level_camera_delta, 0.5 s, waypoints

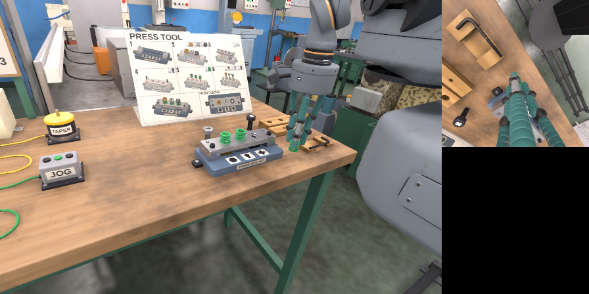R 219 281 545, 0 100 1, 61 0 -79, 24. Camera 335, 3 50 87, 100 -7 0

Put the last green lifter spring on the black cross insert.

R421455512500512501492
